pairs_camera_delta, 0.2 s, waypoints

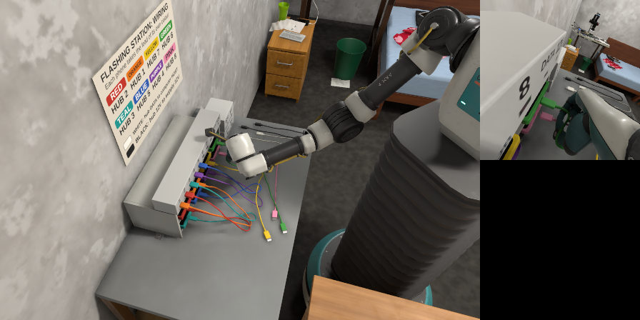R -34 -14 1243, -29 55 79, 34 -71 62, 0, tips 17 39 107, 19 50 108, 7 45 63, -10 43 56, -22 42 51. Base. Camera 1768, 0 -65 -76

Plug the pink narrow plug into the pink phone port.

position x=+0 y=-1 z=+0 rotation rx=+0.0 ry=+0.0 rz=+0.0 thumb thumb_x=+1 thumb_y=+11 thumb_z=-7 index index_x=+2 index_y=-10 index_z=-7 middle middle_x=+0 middle_y=+1 middle_z=-1 ring ring_x=+0 ring_y=+1 ring_z=-1 little little_x=+0 little_y=+0 little_z=+0 | base forward=+0 left=+0 turn_left=+0.0
